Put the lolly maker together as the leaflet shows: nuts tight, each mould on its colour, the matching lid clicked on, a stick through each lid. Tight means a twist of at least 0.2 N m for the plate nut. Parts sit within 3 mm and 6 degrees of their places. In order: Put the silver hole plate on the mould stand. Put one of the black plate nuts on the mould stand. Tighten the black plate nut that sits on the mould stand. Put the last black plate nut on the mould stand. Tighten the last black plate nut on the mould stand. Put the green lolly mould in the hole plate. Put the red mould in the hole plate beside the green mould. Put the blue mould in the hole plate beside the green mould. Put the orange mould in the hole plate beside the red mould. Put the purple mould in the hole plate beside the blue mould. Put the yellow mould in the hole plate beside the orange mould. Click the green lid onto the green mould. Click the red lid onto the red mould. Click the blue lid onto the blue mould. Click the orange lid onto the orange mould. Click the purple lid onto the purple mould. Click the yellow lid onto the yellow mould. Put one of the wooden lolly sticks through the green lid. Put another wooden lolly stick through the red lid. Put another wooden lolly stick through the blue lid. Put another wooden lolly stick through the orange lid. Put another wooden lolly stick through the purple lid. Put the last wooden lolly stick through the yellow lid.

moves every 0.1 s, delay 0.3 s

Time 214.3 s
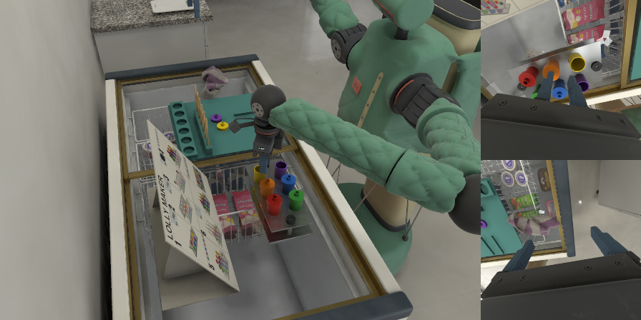C541 R453658654500600500468500595110e554615730 L516690461500600500527500596028e616642383

L480503553501502501500e449490527
L480503552501503500500e450492529
L480504553e449493533
L480505553500502500500e450494535
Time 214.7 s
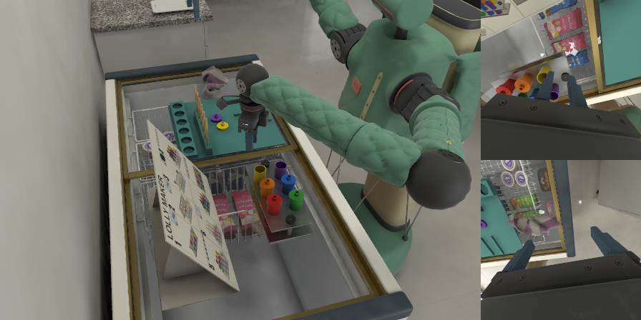C541 R453659654500600500468500595110e554615730 L506690486500600499532501595028e591634396

L480504553500502501500e451497536
L480504552500502501500e453498538
L480504552501502501500e455499540
L480504553501503501500e456499543
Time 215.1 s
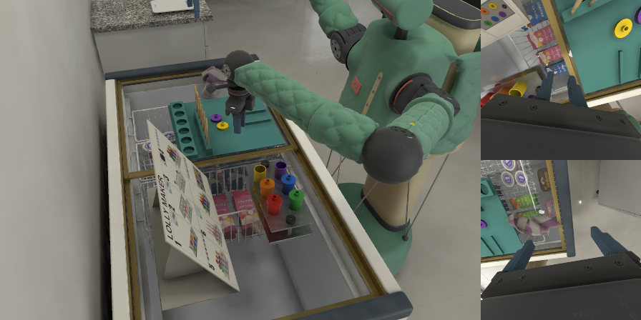C541 R453659654500600500468500595110e554615730 L497692508501600500535500594028e571630410

L480504552e458501544
L480507553500503500500e458504546
L480510552501503500500e460507546
L481517549501504501500e463511544
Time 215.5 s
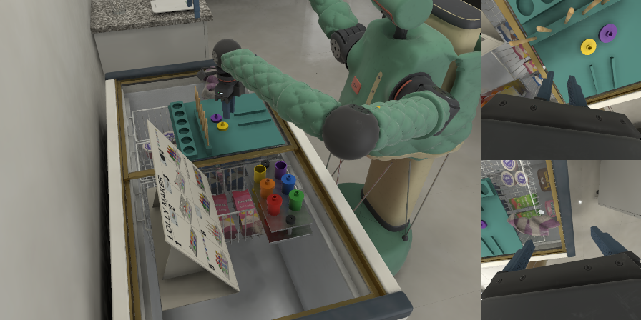C541 R453659654500600500468500595110e554615730 L489694530500600500538500592028e555628427

L484523542500503501500
L490529528500502501500
L495529514
L499523504
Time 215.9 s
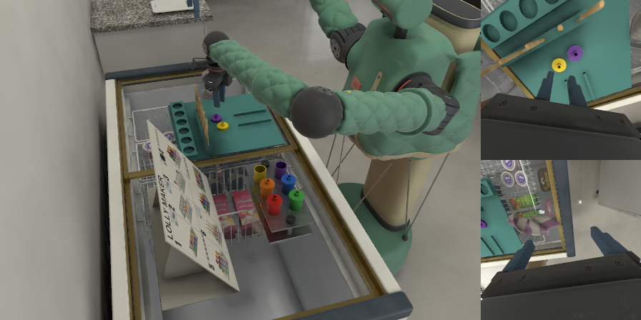C541 R453659654500600500468500595110e554615730 L480700552500600500542500591028e541631444

L501514500
hold
L502501499
hold
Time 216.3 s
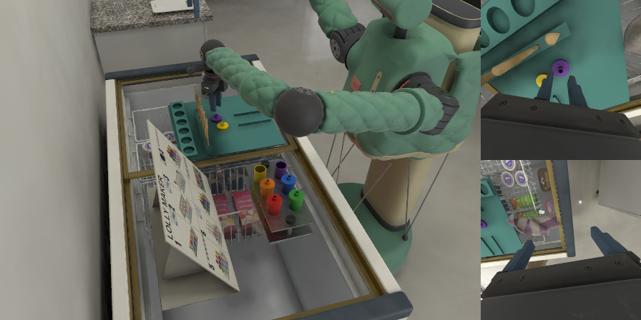C541 R453659653500600500468500595110e554615730 L478711557500600500543500590028e537636447

L501499499
L501500499
L501507499e495506505
L501515499e494510505
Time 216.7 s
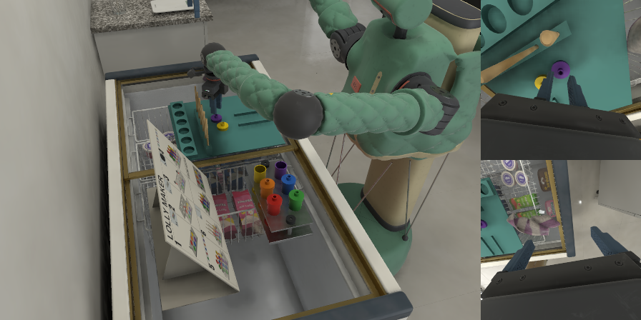C541 R453659654500600500468500595110e554615730 L478712557500600500543500590028e537637447

L501517500e493512505
L501514500
L502507500
L502502499
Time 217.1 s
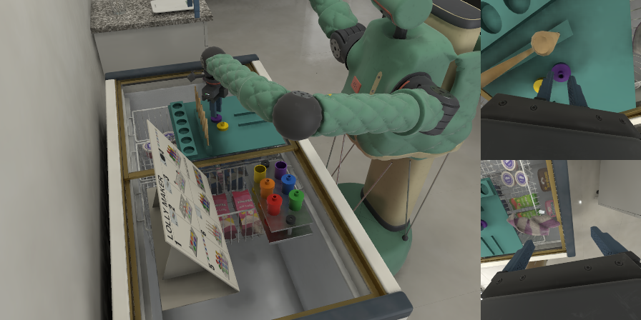C541 R453659654500600500468500595110e554615730 L478717557500600500543500590028e536639447

hold
hold
L501499499500500500472
hold
hold
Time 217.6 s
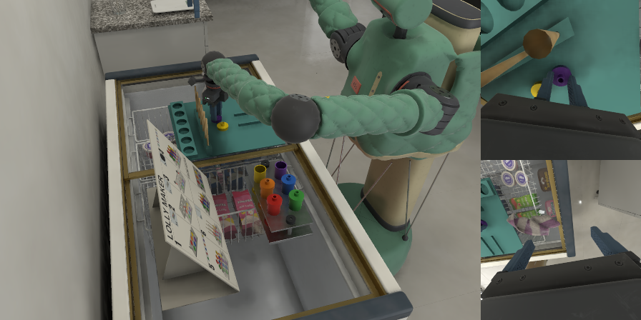C541 R453659654500600500468500595110e554615730 L478720557500600500543500590028e536640447

hold
L501499500
hold
L501498500
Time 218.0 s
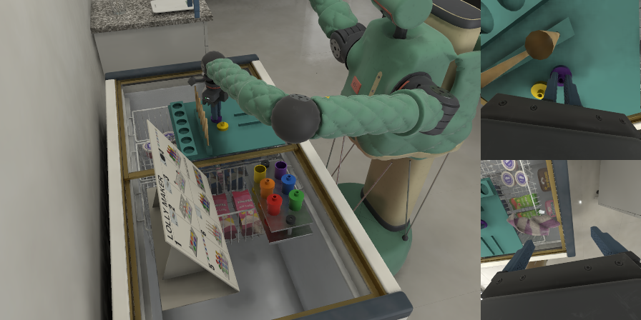C541 R453659654500600500468500595110e554615730 L478720557500600500543500590013e536640447

L501493499
L501485499
L502470498
L504459496e506484500
L509455488e511482493
L514460478500500499500e516485484
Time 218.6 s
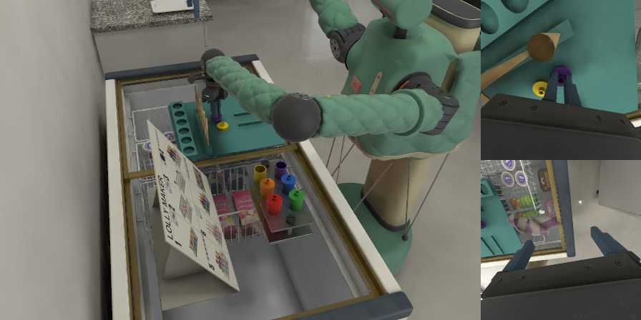C541 R453659654500600500468500595110e554615730 L478714557500600500543500590013e537637447

L521467465499500497500e521490474
L526477456498500496500e524494470
L530485451498499495500e526498467
L531488450498499495500e527500467
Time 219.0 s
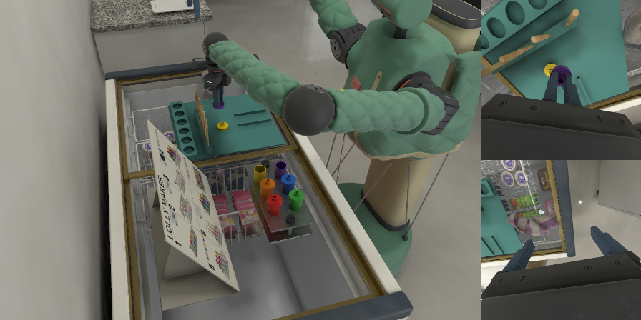C541 R453659654500600500468500595110e554615730 L482699551500600500543500590013e542630442

L532489449498499494500e529501466
L531491450497500494500e530502467
L531491450497500495500e531504469
L530491450497499495500e533504469
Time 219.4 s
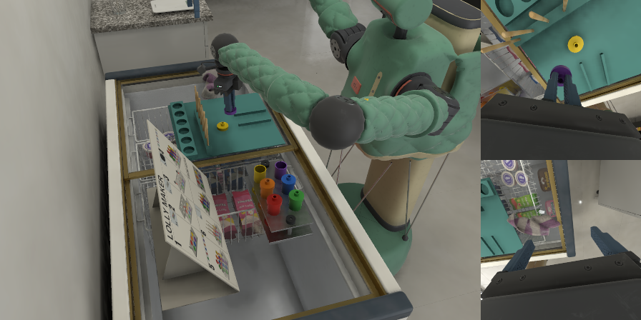C541 R453659654500600500468500595110e554615730 L493693531506600497543500590013e555628427

L531492449498499495500e535505469
L531493450498499495500e535506471
L531494450497499495500e536508472
L531495449497499495500e536509474
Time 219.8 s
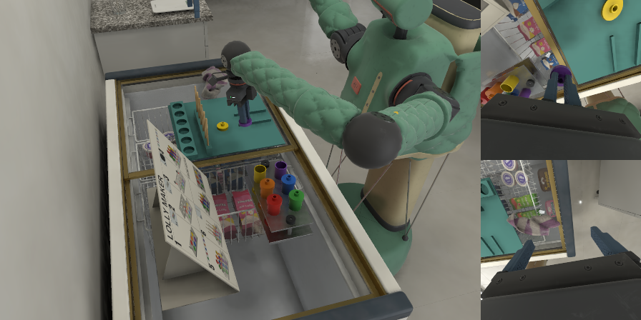C541 R453659654500600500468500595110e554615730 L506690510513599494542500591013e570628412

L531500449497500494500e536511475
L529505452498500495500e535514477
L523513462e527516482
L517517471499499499500
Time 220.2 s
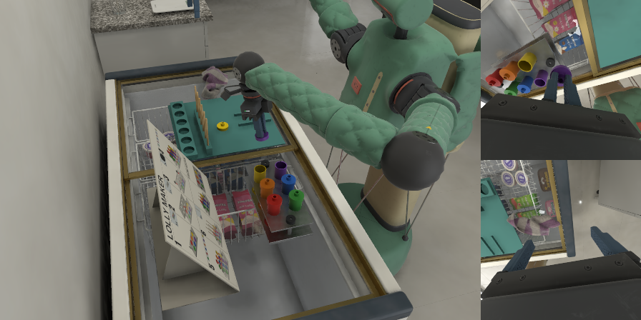C541 R453659654500600500468500595110e554615730 L518688489520598491541500591013e587630399

L510516485
L505511494
L501505499
L501501499
